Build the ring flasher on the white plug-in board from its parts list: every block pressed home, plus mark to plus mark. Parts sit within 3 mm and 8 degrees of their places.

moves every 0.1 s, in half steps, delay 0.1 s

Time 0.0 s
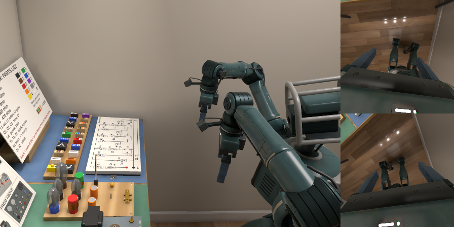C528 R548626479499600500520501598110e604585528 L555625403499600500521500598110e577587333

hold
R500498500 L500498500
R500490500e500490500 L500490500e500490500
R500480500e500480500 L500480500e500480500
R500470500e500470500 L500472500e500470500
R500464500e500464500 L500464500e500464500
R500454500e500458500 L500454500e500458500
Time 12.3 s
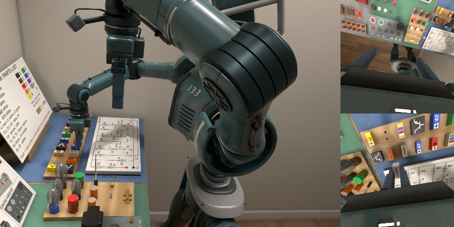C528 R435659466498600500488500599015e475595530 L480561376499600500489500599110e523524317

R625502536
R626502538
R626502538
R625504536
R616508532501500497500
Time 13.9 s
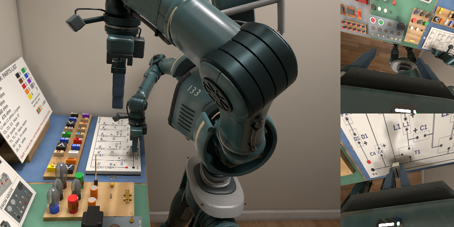C528 R482671480499600500488500599015e501595549 L480561376499600500489500599110e523524317

R501516497
R500518500
R500526500
R500534500
R500538500e491510494
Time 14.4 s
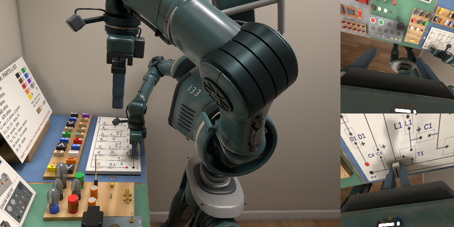C528 R482676479499600500488499599015e500597548 L480561376499600500489500599110e523523317

R501536502
R501514502
R501498502
R501494502
hold
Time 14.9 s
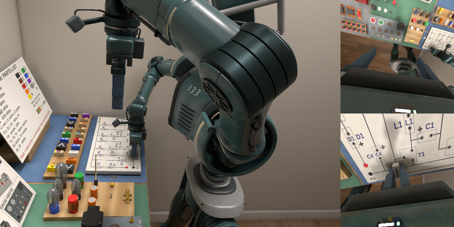C528 R482677479499600500488500599015e499597548 L480561376499600500488500599110e523524317

R500492500
hold
R500492500500500500510
hold
hold
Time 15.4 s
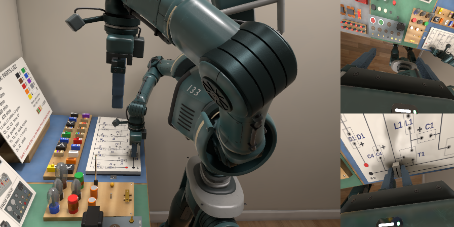C528 R482676479499600500488500599024e499597548 L480561376499600500489500599110e523523317

hold
R500496500
R498468501
R489440502500500500503
R450440504
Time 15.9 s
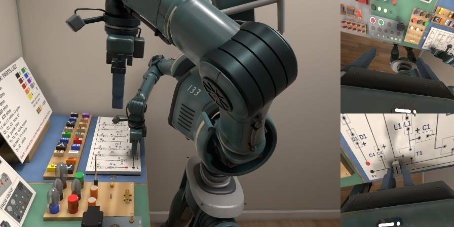C528 R481672479499600500488500599026e500596549 L480561376499600500489500599110e523523317

R406462506
R377482508
R370494508e451500472
R370500508e444500465
R368500509e443504460
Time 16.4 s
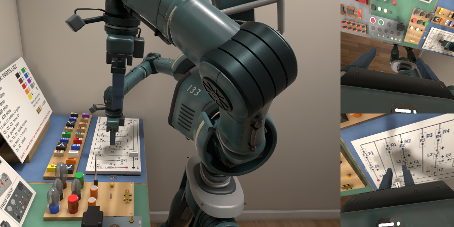C528 R455664481499600500488500599028e493593546 L480561376499600500489500599110e523523317

R372502508
R375504509
R390514507
R411524505
R446534504
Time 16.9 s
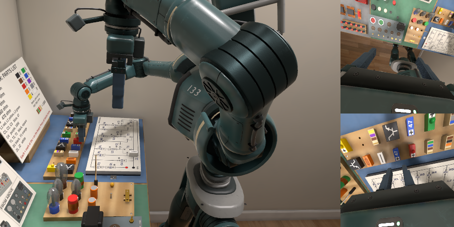C528 R424666483500600499488500599028e479595534 L480561376499600500489500599110e523523317

R476540503
R494530502
hold
R500502500
hold
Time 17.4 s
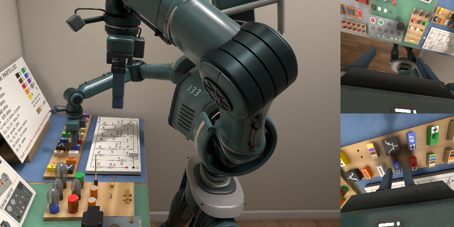C528 R418672483499600500488500599028e476599529 L480561376499600500489500599110e523523317

hold
hold
R500520500
R500538500
R500534500
R500518500500500500472
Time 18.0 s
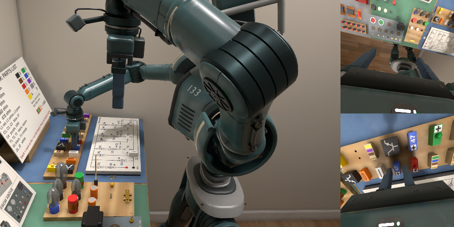C528 R419677483499600500488500599028e476601528 L480561376499600500489500599110e523524317

R500506500
hold
hold
R500496500
R500468500
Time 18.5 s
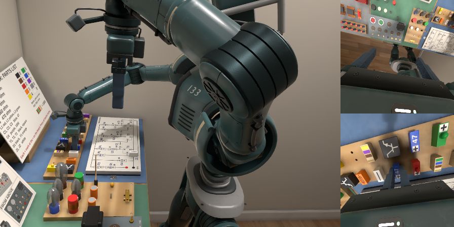C528 R418678483499600500488500599015e476601528 L480561376499600500489500599110e523523317

R503434501500504500500e501466516
R522416508500520500500
R547420515500542500500
R579446523499570498500
R599476529499592498500
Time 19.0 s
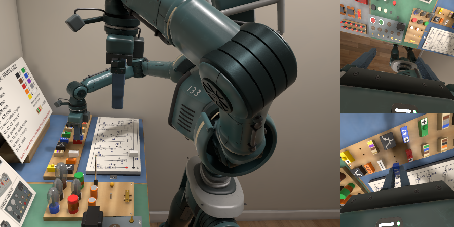C528 R423663485498600500503500600015e479594534 L480561376499600500489500599110e523524317

R612496533501606497500
R614500533499610498500
R610504531499608498500
R607508529499606498500
R586524523499590498500
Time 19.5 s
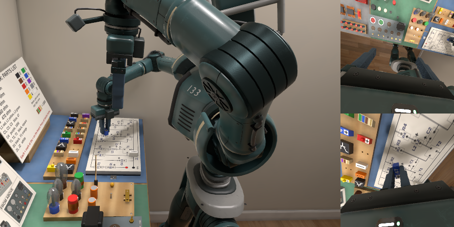C528 R451660493499600500580501560015e499590549 L480561376499600500489500599110e523524317

R561542518499570498500
R533552510499540498500
R511546502500514500500
R502530499e491504497
hold
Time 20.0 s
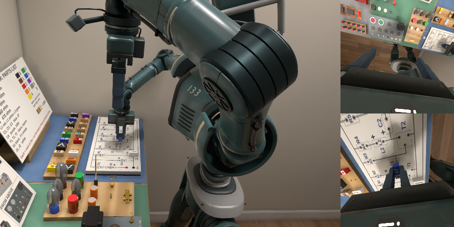C528 R464670497499600500599501512015e507589553 L480561376499600500489500599110e523524317

R498500501500500500500
hold
hold
R500504500
R501510502502500499500
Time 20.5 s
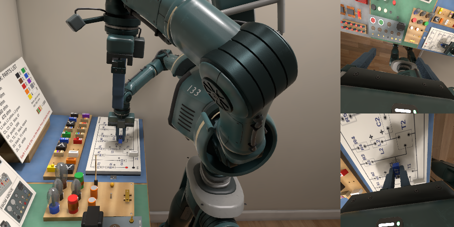C528 R464671497499600500599501512015e507589553 L480561376499600500489500599110e523524317

R501514502
R500516500
R500526500
R500536500
R501540502
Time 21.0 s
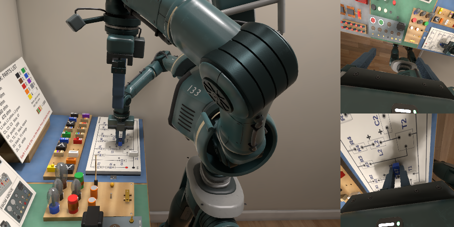C528 R464675497500600501599500512015e505590552 L480561376499600500489500599110e523523317

R501536502
R501516502
R501498502
R501494502
hold
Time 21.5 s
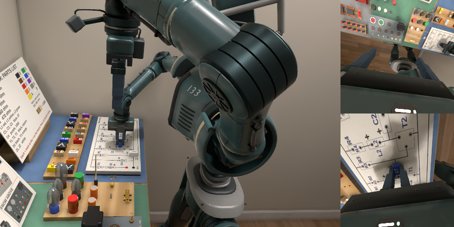C528 R464677497500600501599500512015e505591552 L480561376499600500488500599110e523524317

hold
hold
R501494502500500500510
hold
hold
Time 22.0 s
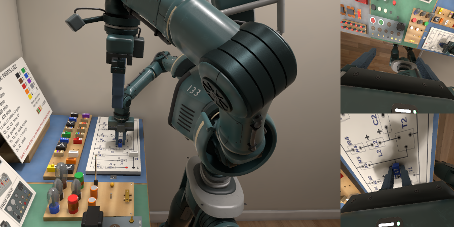C528 R465676497499600501599501512023e505591552 L480561376499600500489500599110e523524317

hold
R499494498
R497468499
R490442499500500500523
R452444500
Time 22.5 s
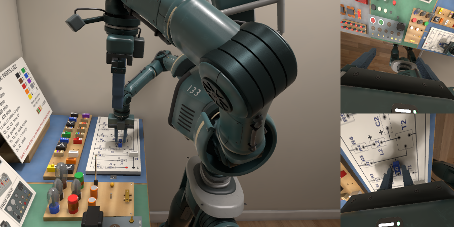C528 R464670497499600501599501512028e507589553 L480561376499600500489500599110e523524317

R411460498
R381480496
R372494494e422518457
R374500496
R379504497
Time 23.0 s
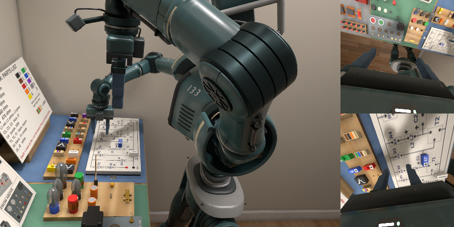C528 R439664496500600500599500512048e495592547 L480561376499600500489500599110e523523317

R395514496
R414524496
R448536500
R477540501
R497528502
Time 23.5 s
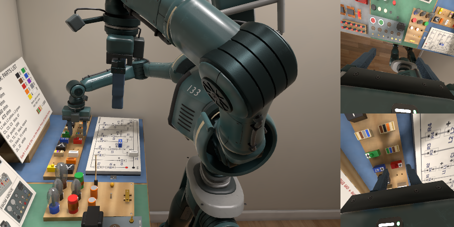C528 R417669495500600500599500512048e480597534 L480561376499600500489500599110e523523317

hold
hold
hold
hold
R500522500
R500540500
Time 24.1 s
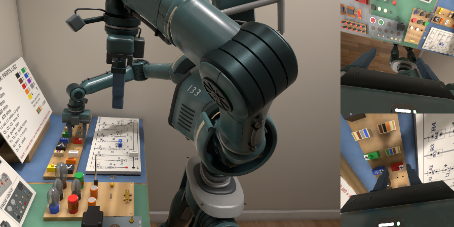C528 R417672495500600500599500512048e480599533 L480561376499600500489500599110e523523317

R502536499
R500518500500500500460
R500506500498500501460
R500502500498500501460
R500500500500500500490
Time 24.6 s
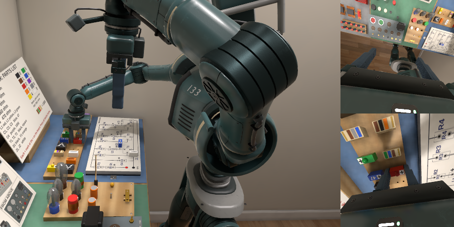C528 R417678495499600500599501512035e479602532 L480561376499600500489500599110e523523317

R500494500500500500490
R500466500500500500490
R500432500500498500500e504466517
R509418499500480500500
R519428497500456500500
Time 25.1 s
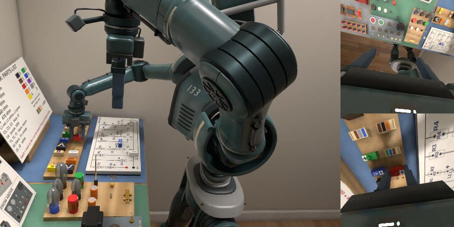C528 R417671495499600500599501513035e480598533 L480561376499600500489500599110e523523317

R532452494500430500500
R542476492500412500500
R550490492500402500500
R551496491500396500500e524486523
R553498490500390500500e522488519
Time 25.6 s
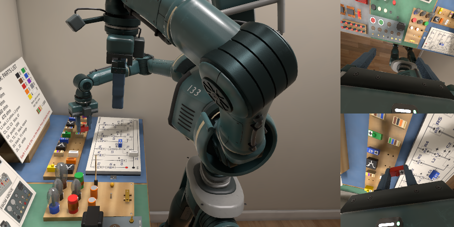C528 R426660494499600500572501569035e485593540 L480561376499600500489500599110e523523317

R550498489500388500500e521488518
R551500491500386500500
R551500491500384500500
R551502491500386500500
R551500491500386500500
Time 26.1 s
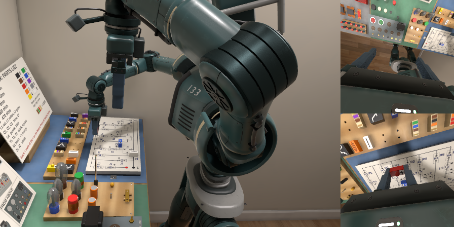C528 R439660491499600499480500598035e491590545 L480561376499600500489500599110e523523317

R550502489502388499500
R547504491502392499500
R544508491500396500500e513490509
R541512493500400500500
R532522494500414500500
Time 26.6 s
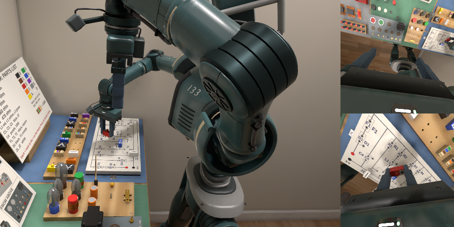C528 R453661489499600499404499529035e496588548 L480561376499600500489500599110e523523317

R526534495500432500500
R513544499500460500500
R506546498
R500530500500498500500
hold
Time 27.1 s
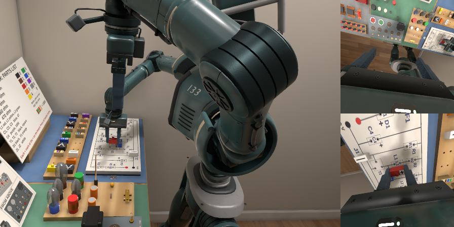C528 R458671488500600500401500488035e496591547 L480561376499600500489500599110e523523317

R500500500
hold
hold
R500504500
R502508499
R501514497
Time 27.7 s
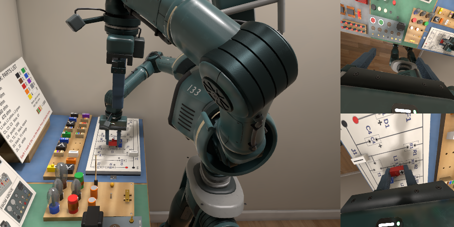C528 R457671488499600500401499488035e496592547 L480561376499600500489500599110e523523317

R502518499
R500526500
R500534500
R503540501
R503538501
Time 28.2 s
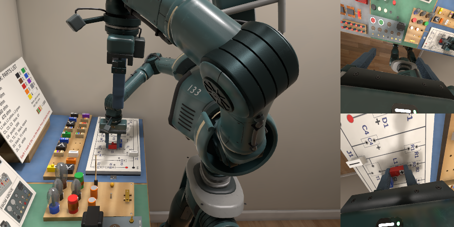C528 R457676487499600500401499488035e495593547 L480561376499600500489500599110e523523317

R503520501
R503496501
R503492501
hold
hold
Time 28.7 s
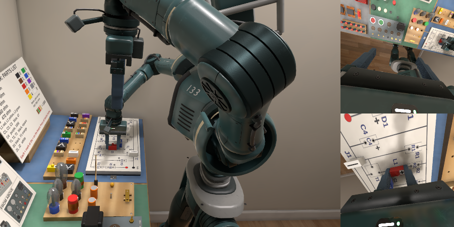C528 R457677488499600500401499488035e495594547 L480561376499600500488500599110e523524317

hold
R503492501500500500510
hold
hold
hold
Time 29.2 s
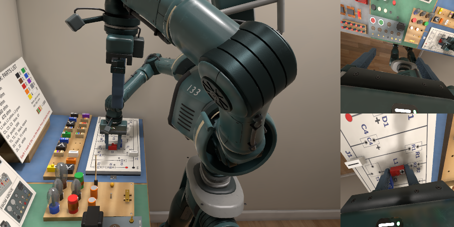C528 R458676488499600500401499488044e496593547 L480561376499600500489500599110e523523317

R497494499
R496466498
R491438489500500500503
R463442457e459492477
R432462425e419508445
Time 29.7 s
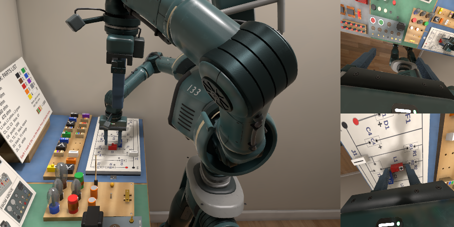C528 R457669487499600500401499488045e496591547 L480561376499600500489500599110e523523317

R414484403e401518421
R410494396e403518408
R412500397
R415502400
R421512411
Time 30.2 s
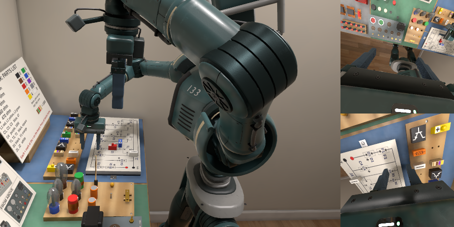C528 R437664463499600500401499488048e473595528 L480561376499600500489500599110e523524317

R436522427
R459536455
R483542480
R496530498
hold
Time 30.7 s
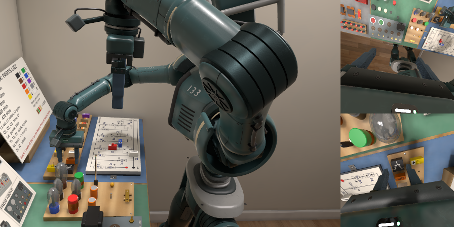C528 R423670447500600500401500488048e464600509 L480561376499600500489500599110e523524317

hold
hold
R500522500
R498540501
R500536500
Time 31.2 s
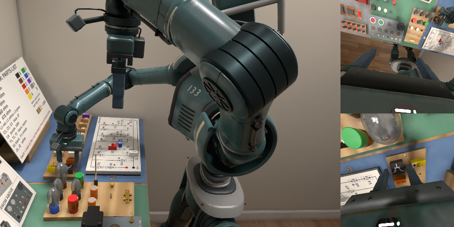C528 R423675447499600500401499488048e464601508 L480561376499600500489500599110e523524317

R499518498500500500460
R501506497500500500460
R500502500500500500460
R501500502500500500462
hold
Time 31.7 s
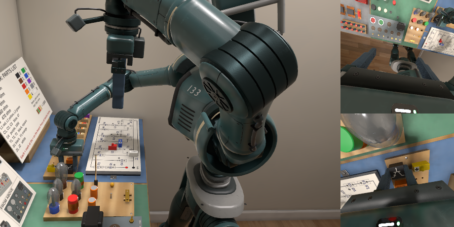C528 R423678447499600500401499488035e464604507 L480561376499600500489500599110e523524317

R500500500
R500494500
R500468500
R502438503
R517418515e500456533
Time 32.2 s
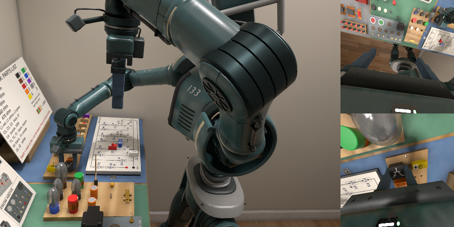C528 R423674447499600500401499488035e464603508 L480561376499600500489500599110e523524317

R538418530
R566442550
R589474569
R600494578
R604500580
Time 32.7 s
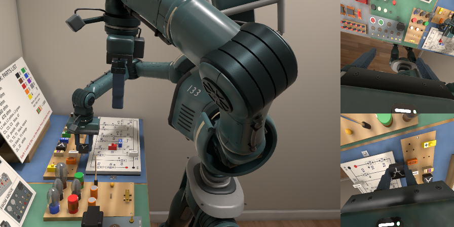C528 R438660459498600500401498488035e470594523 L480561376499600500489500599110e523524317

R606502579
R604502580
R603504579
R598510575
R578526559
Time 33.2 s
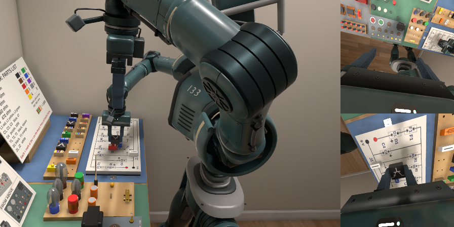C528 R464660480499600500401499488035e492591545 L480561376499600500489500599110e523524317

R555542541
R527550520
R509546506
R500528500
R500510500
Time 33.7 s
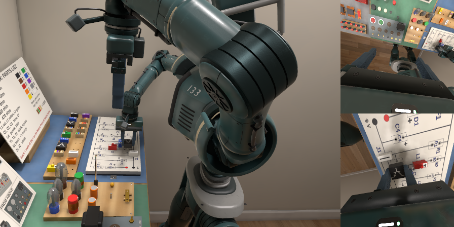C528 R474671487499600500401499488035e504590552 L480561376499600500489500599110e523524317

hold
R500500500
hold
R497504499e494496499
R499510498e492496498
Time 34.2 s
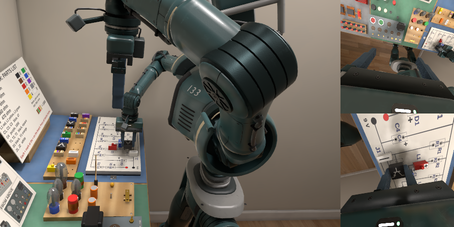C528 R474671487499600500401499488035e503590551 L480561376499600500489500599110e523524317

R500514500
R500518500
R500526500
R500534500
R500540500
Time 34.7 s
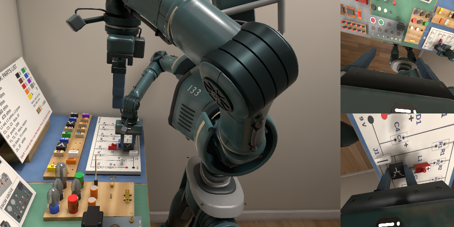C528 R474675487499600500401499488035e502591550 L480561376499600500489500599110e523523317

R501538502
R501516502
R501498502
R501494502
R500492500
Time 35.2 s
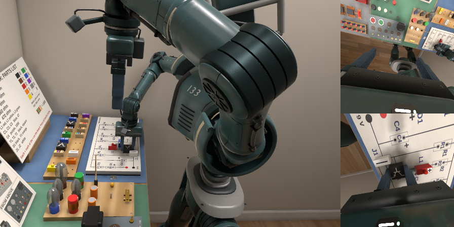C528 R474677487499600500401499488035e501592550 L480561376499600500488500599110e523524317

hold
hold
R500492500502500499510
hold
hold
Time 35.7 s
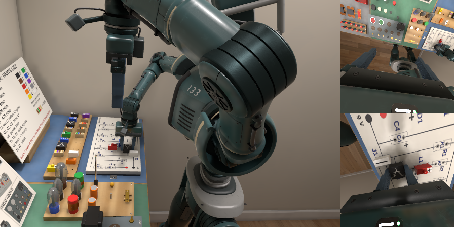C528 R474676487499600501401499488045e501592550 L480561376499600500489500599110e523523317

hold
R500496500
R497466499
R486438500500500500503
R440442496
